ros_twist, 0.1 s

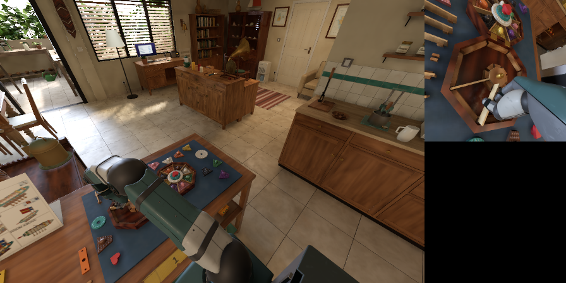R 630 169 905, 16 43 -89, -59 -68 -43, 0, tips 38 50 118, 20 47 120, 5 40 64. Base. Camera 2 113 1650, 57 -55 -61, -70 -72 0

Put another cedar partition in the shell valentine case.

twist: {linear: {x: 0.009, y: 0.005, z: 0.004}, angular: {x: 0.00, y: 0.00, z: 0.00}}
gripper: {position: 0.000}
thumb: {thumb_x: 0.000, thumb_y: 0.000, thumb_z: 0.000}
index: {index_x: 0.000, index_y: 0.000, index_z: 0.000}
middle: {middle_x: 0.000, middle_y: 0.000, middle_z: 0.000}
cmd_vel: {linear: {x: 0.000, y: 0.000}, angular: {z: 0.00}}
